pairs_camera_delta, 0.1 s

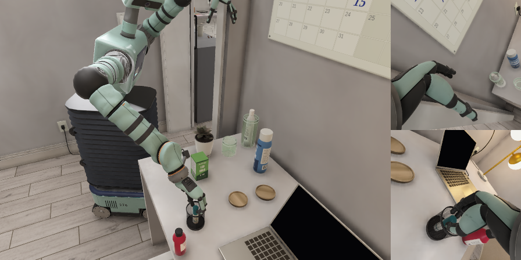R 3 244 774, 5 83 55, 73 35 -59, 19, tips 13 24 103, 18 56 106, 3 55 104. L 101 -431 961, 0 84 55, -100 -3 4, 81, tips 13 10 103, 18 -89 104, 3 -89 105. Camera 703, 0 -84 -55

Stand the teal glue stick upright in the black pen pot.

R: position x=-1 y=+1 z=+0 rotation rx=+0.2 ry=-0.1 rz=+0.1 grip=+12 thumb thumb_x=+0 thumb_y=-9 thumb_z=+1 index index_x=+0 index_y=+0 index_z=+0 middle middle_x=+0 middle_y=+6 middle_z=+2 | L: position x=+0 y=+0 z=+0 rotation rx=+0.0 ry=+0.0 rz=+0.0
